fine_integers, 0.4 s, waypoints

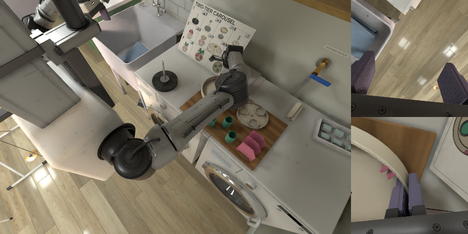R 691 -190 64, 0 0 -100, 96 28 0, 4. L 375 377 320, 7 -19 -98, -94 -34 0, 94. Base. Camera 37 -388 770, 35 31 -88, 64 -77 -2
69141,-18961,6406,18793,25170,65,394,37459,37700,31953,24641,-17336,2635,9400,0,0,0

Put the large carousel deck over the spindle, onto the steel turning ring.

65425,-13985,16775,24421,19708,-59,0,37479,37703,31952,24644,-17340,2635,9400,-5,11,1
